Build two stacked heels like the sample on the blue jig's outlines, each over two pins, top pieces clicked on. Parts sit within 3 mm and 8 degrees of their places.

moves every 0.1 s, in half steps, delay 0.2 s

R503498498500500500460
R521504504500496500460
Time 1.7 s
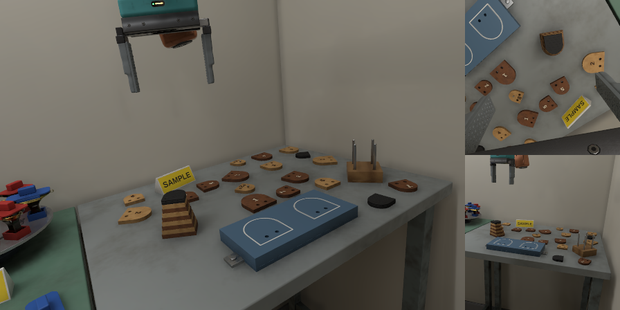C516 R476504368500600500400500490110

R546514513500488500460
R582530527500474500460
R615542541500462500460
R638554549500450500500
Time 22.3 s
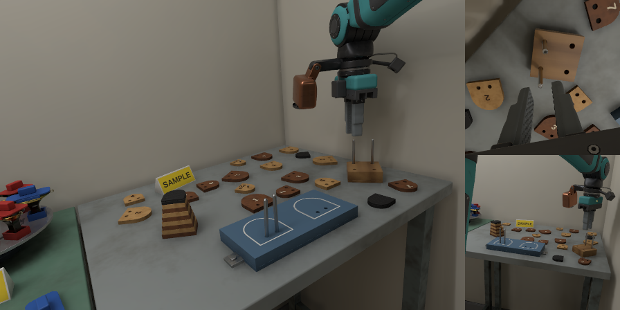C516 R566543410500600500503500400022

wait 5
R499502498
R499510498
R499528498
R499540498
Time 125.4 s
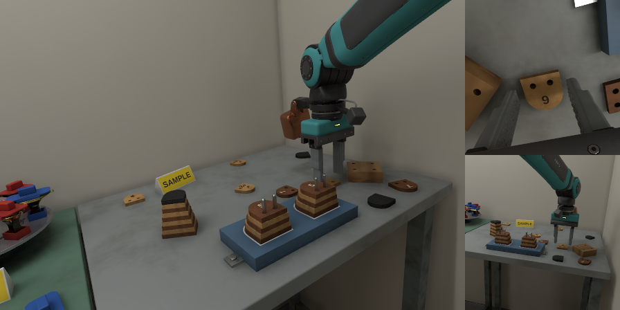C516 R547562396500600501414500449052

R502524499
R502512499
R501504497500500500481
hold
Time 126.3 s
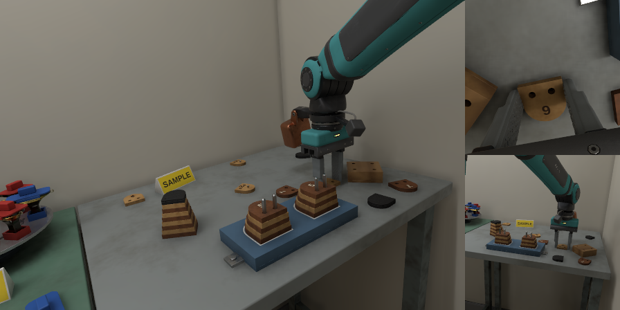C516 R547567396500600500414500449044

R469408458
R444398426
R421410395
R406428378
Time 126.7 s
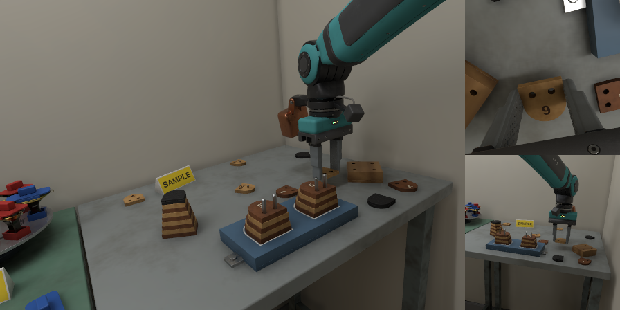C516 R543555391500600501414500449044

R400444370498498501500
R398452367
R397456365
R400460366
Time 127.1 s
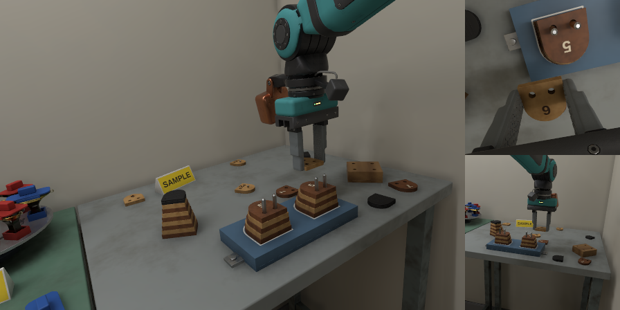C516 R528545372501600501414501449044

R408472377
R421486395
R442508425
R465522453498498501500
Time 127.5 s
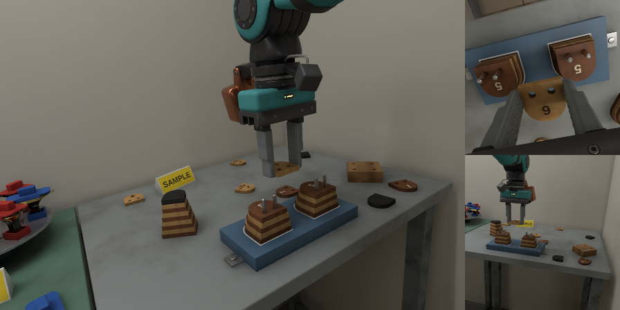C516 R513540352501600501414501448044

R483522478
hold
hold
hold
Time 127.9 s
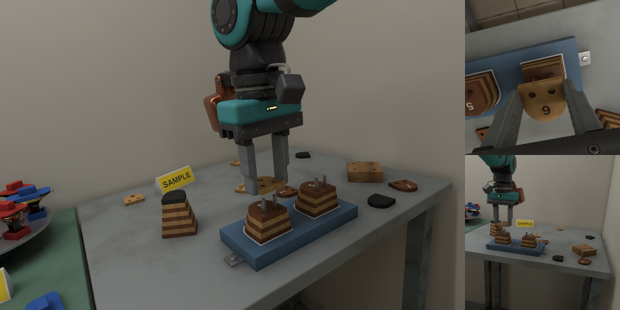C516 R508543346500600500415500448044

hold
R502504499
R502508499
R502512499501500502500
R502514499
R502514499
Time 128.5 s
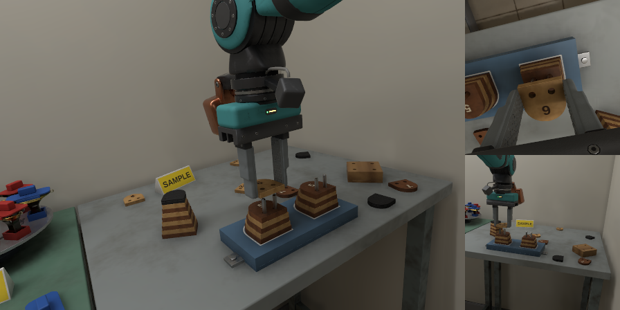C516 R508544346500600500415500448044

R502516499
R502520499
R501522497
R501522497
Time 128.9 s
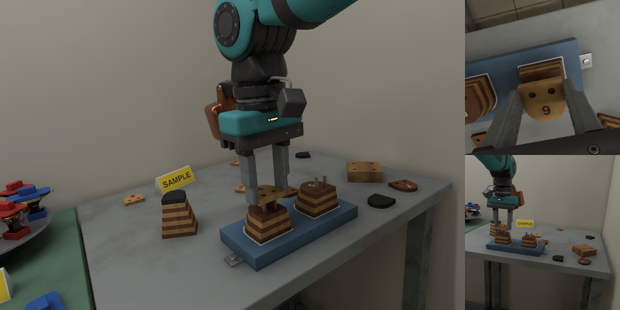C516 R508547346500600500415500448044

R501518497
hold
R502504499
hold
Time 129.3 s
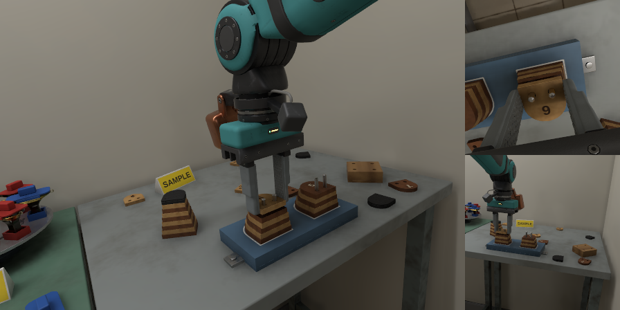C516 R508551346500600500415500448044

hold
hold
R502498499500500500517
hold
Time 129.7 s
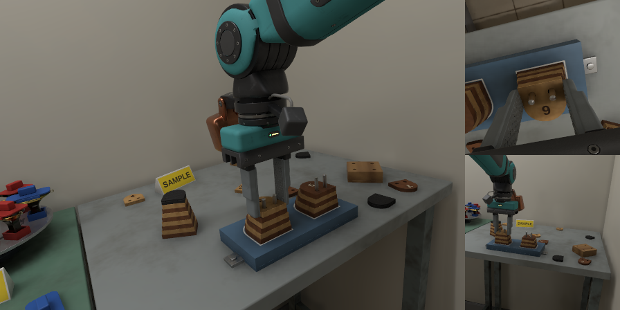C516 R508551346500600500415500448047

hold
hold
R497482499
R493454504500498500500
R471434521500488500500
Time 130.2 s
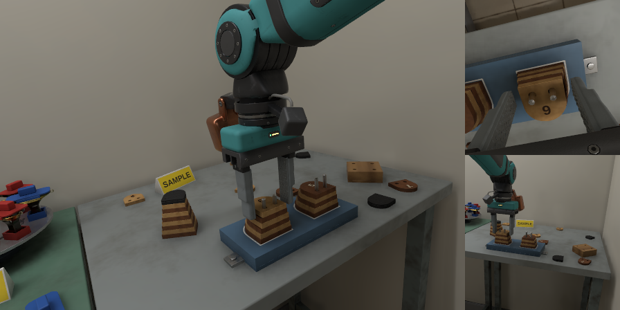C516 R508551347500600500415500448061

R440430548500472500500
R408450572500456500500
R387478589500442500500
R379502595500432500500
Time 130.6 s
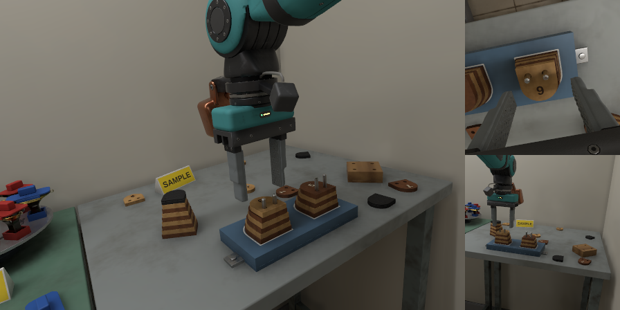C516 R500541352500600500422500438061

R377516596500424500500
R379520595500420500500
R381520594500418500500
R380520593501418502500
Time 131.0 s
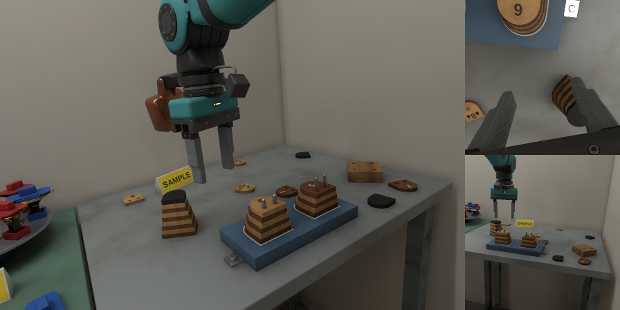C516 R481542368500600500452500412061

R380520593501418502500
R380520593501420502500
R381520594501422502500
R380524597501426502500
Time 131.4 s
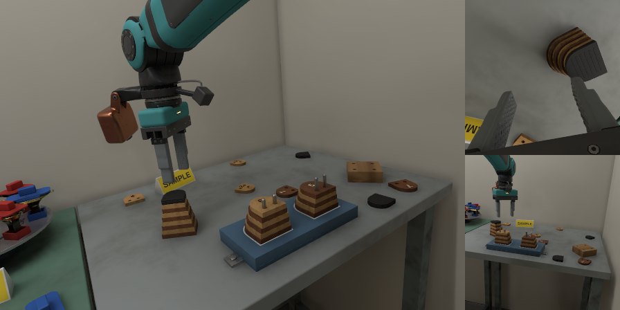C516 R464545381500600500490500401061

R379530595501430502500
R390540587500442500500
R410552569500456500500
R438558549500470500500
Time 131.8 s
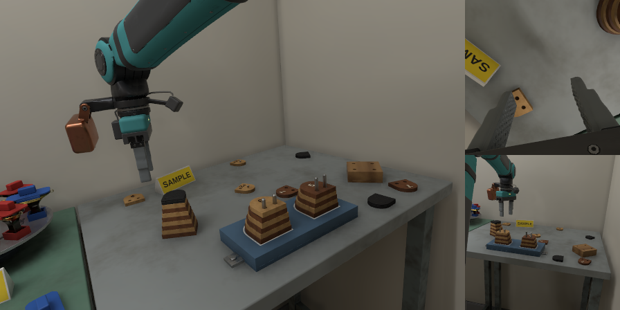C516 R442551398500600500534500406061

R466554529
R485540513
R496522505501498502500
R500508500
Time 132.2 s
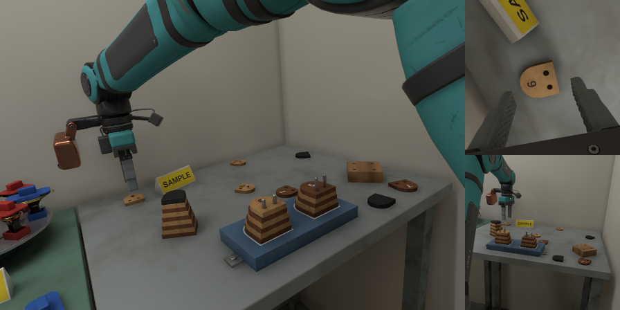C516 R434559404500600500546499411061

hold
hold
hold
hold
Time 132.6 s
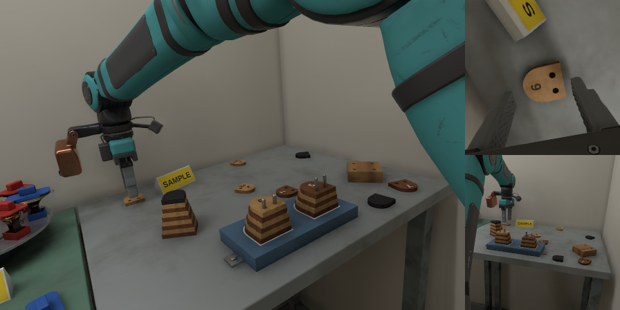C516 R433561405500600500546500411061

hold
R503494498
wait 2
R503514498
R503530498
R503534498
R501524497
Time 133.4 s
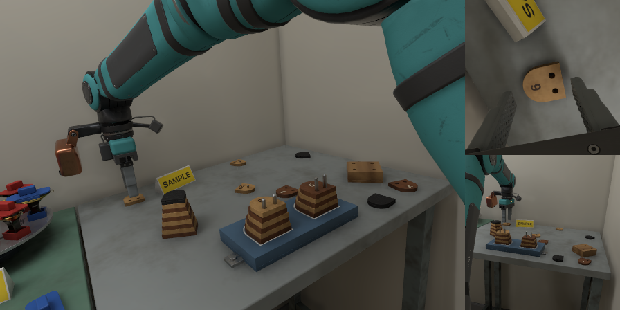C516 R434562405500600500546500411061

R501510497
R501502497500500500474
hold
hold
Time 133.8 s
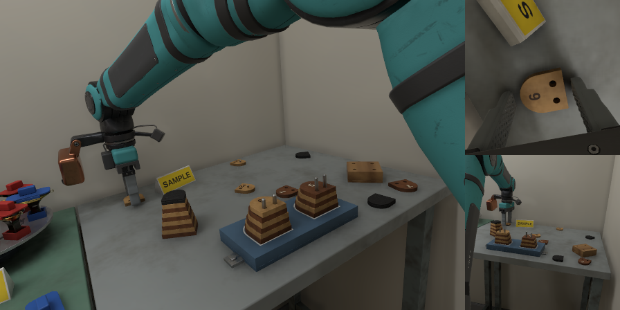C516 R434566405500600500546500411061

hold
R503492498
R511470496
R525442488
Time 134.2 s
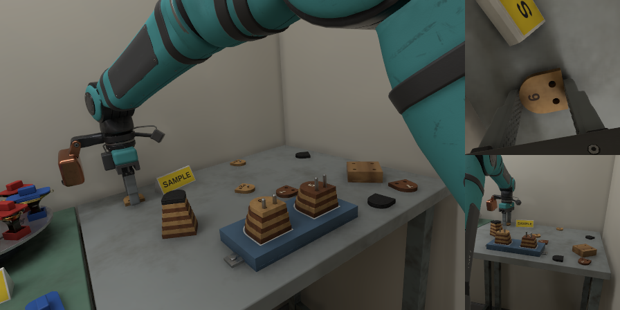C516 R434566404500600500546500411046

R562424472
R599422456501498502500
R632436442
R646448434500496500500
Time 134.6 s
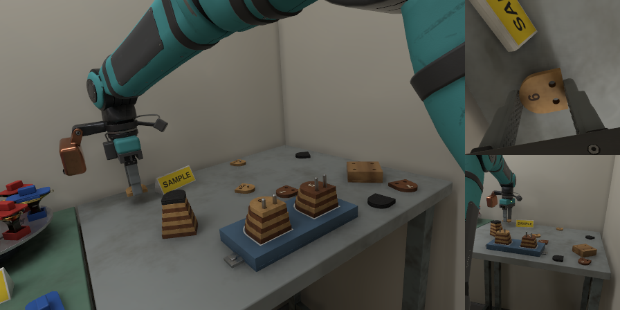C516 R441557401500600500547500412046

R653460430
R654464432499496498500
R656466431
R656466431500496500500
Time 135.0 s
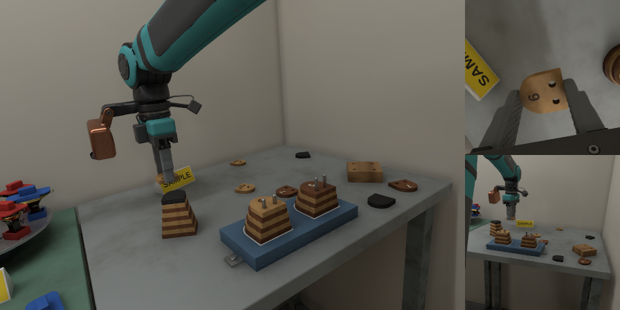C516 R464550391499600500548500412046

R656466431502496499500
R656466431501496497500
R658466430499496498500
R655466429499496498500
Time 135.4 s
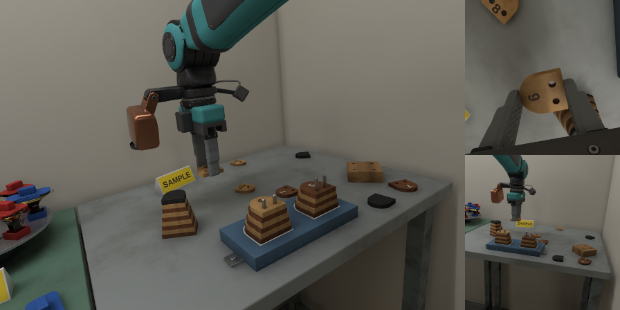C516 R489545381499600501550501414046

R655468429
R650472432499496498500
R638482439
R617496448
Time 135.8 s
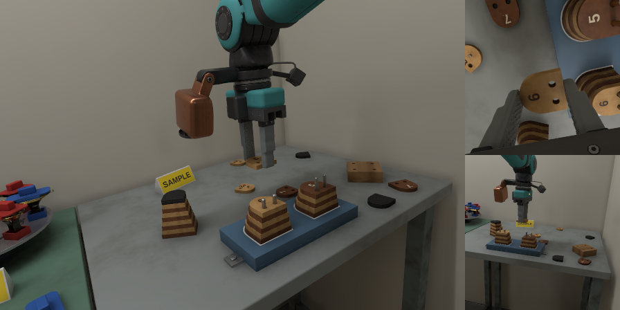C516 R514540370499600500552501415046

R582512463
R550522479
R525522491
hold
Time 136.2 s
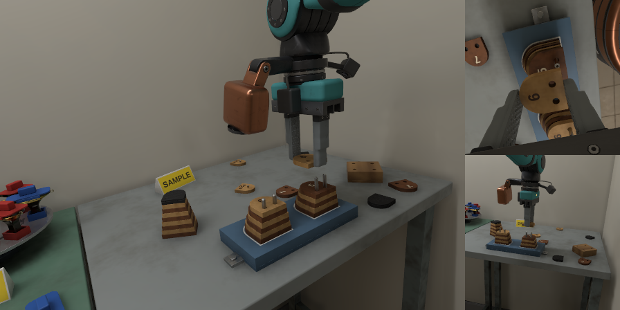C516 R529541363500600500553500415046

hold
hold
hold
R499502498
R499508498503498501500
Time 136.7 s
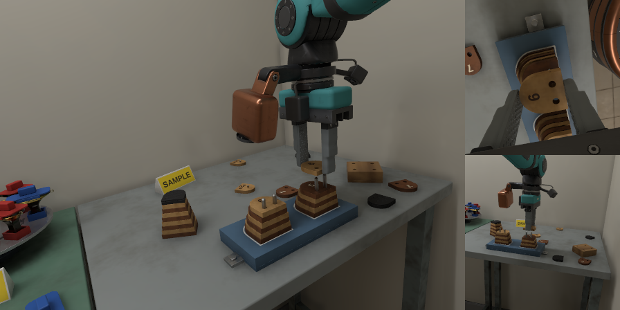C516 R530543363500600500553500415046

R499512498
R501512497
R501514497500500500500
R501518497500502500500
